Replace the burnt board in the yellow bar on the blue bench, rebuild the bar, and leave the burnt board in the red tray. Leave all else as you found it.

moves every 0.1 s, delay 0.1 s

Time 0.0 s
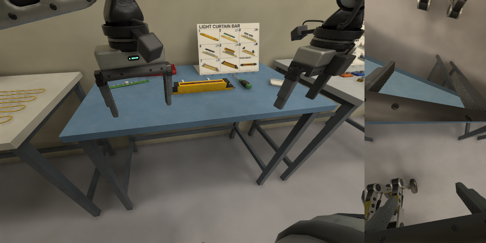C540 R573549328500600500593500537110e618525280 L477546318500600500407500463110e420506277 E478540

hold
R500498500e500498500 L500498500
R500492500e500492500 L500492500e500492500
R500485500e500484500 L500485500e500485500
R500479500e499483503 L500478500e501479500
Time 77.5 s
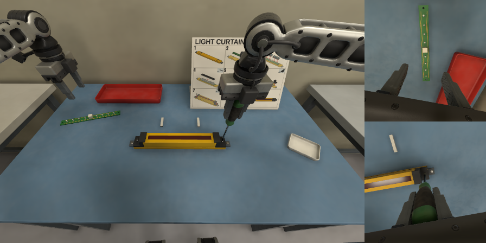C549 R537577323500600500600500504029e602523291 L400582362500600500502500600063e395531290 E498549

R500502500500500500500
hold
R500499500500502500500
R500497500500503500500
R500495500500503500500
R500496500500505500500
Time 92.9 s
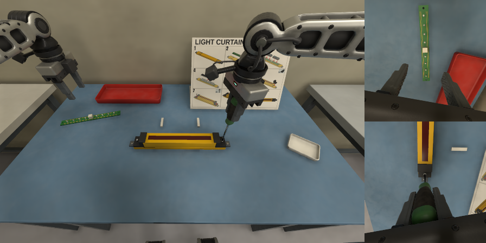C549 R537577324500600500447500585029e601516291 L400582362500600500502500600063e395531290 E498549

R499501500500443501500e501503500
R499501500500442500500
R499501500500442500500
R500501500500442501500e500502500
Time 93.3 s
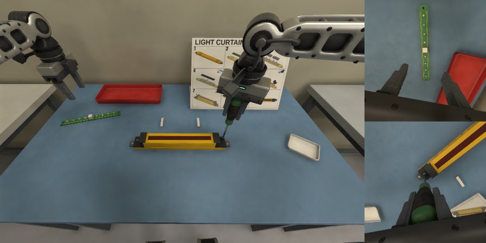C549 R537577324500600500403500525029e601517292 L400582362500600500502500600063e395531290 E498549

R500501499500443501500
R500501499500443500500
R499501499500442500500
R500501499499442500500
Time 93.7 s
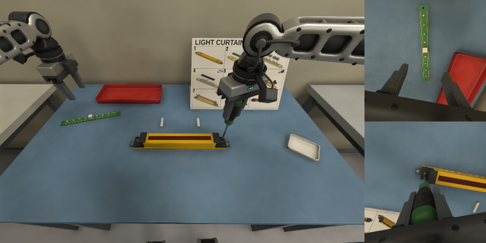C549 R537577324500600500418500443029e601519292 L400582362500600500502500600063e395531290 E498549

R500501499500443500500e500501500
R501501499500443500500
R501501500500442500500
R501500500499442500500
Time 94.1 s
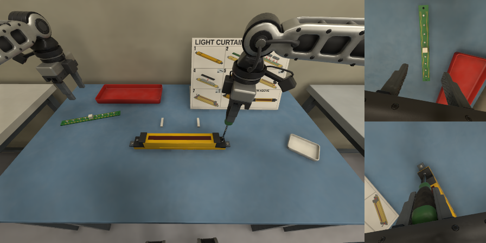C549 R537577323500600500490500400029e601520292 L400582362500600500502500600063e395531290 E498549

R501500500500443500500
R501500499500443500500e501499499
R501500500500442500500
R501500500500442500500
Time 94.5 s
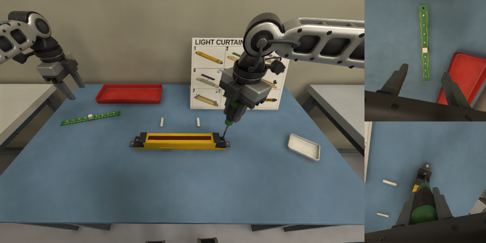C549 R537577323500600500570500428029e602520291 L400582362500600500502500600063e395531290 E498549

R501500501500442500500
R501500501500447500500
R500498501500468500500
R500495500501491500500
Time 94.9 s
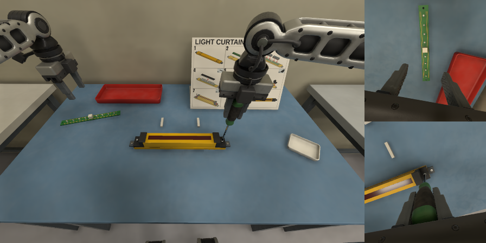C549 R537577323500600499600500500029e602522291 L400582362500600500502500600063e395531290 E498549

R500495500
R500497500500505500500
R500498500500524500500e499495500
R499499500500545500500
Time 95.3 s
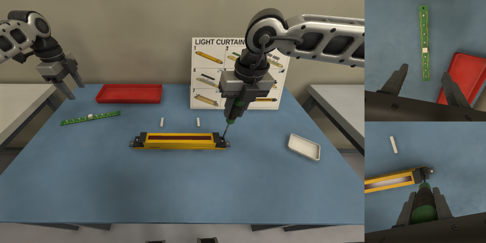C549 R537575323500600500600500495029e602520291 L400582362500600500502500600063e395531290 E498549

R499500499500555500500
R499500500500557500500
R499500500500557500500e499495500
R499500500500557500500
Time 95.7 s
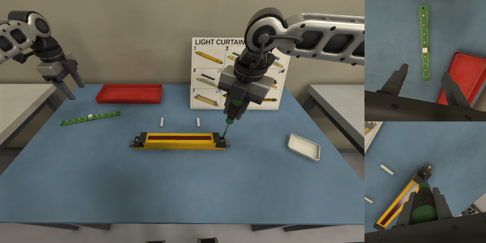C549 R537575323500600500556500417029e601519291 L400582362500600500502500600063e395531290 E498549

R499499500500557500500
R500500501500557500500
R500500501500557500500e500494499
R500500501500557500500
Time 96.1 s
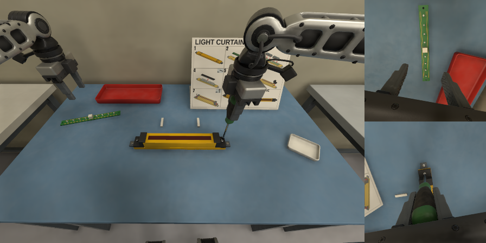C549 R537575324500600499484499401029e601518291 L400582362500600500502500600063e395531290 E498549

R500499501500557500500
R500499501500558500500
R500500501500558499500
R500500500500557499500
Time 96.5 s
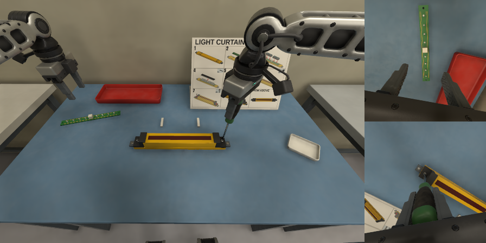C549 R537575324499600500414499448029e601517291 L400582362500600500502500600063e395531290 E498549

R500500500501557500500e499493499
R501500500501557500500
R501499500500557500500
R501500500500557500500
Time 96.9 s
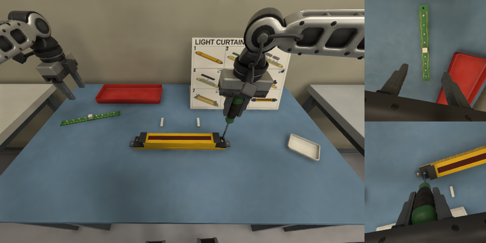C549 R537575324500600500409500541029e601515291 L400582362500600500502500600063e395531290 E498549

R501500500500557500500
R501499500500557500500e499494499
R500499500500557500500
R500500500500553500500
